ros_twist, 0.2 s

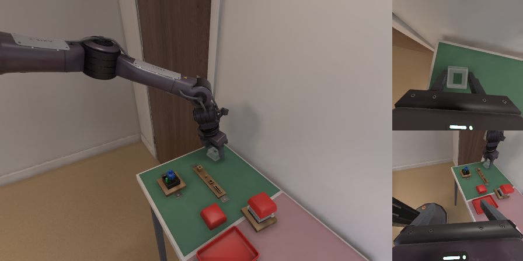R 359 -138 220, 12 75 -65, 99 -7 10, 110. L 679 281 24, 32 11 -94, 33 -95 0, 51. Camera 373 -240 529, 32 76 -56, 93 -37 2

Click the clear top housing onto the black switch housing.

right_twist: {linear: {x: 0.000, y: 0.000, z: 0.000}, angular: {x: 0.00, y: 0.00, z: 0.00}}
right_gripper: {position: 0.110}
left_twist: {linear: {x: 0.000, y: 0.000, z: 0.000}, angular: {x: 0.00, y: 0.00, z: 0.00}}
left_gripper: {position: 0.040}
